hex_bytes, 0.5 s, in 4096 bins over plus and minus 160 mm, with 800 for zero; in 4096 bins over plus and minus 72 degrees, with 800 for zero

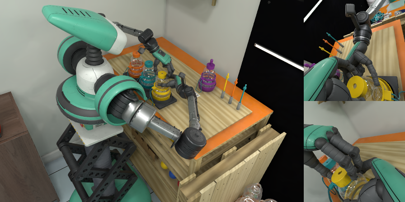R 73 839 1112, -85 34 39, 42 -1 91, 59, tips 15 15 124, 23 88 127, 5 89 125, -10 43 56, -22 41 51. L 71 796 1118, 0 100 0, -93 0 37, 50, tips 15 -14 124, 24 -79 125, 6 -80 125, -10 -40 66, -21 -39 60. Base. Camera 1848, 1 66 75, 100 -2 0

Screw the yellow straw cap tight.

8008008008008008008998008008008008008008008008008008008008008008007F78017FE8098045B27A5800800800800800800800800800800800800800800800800800800
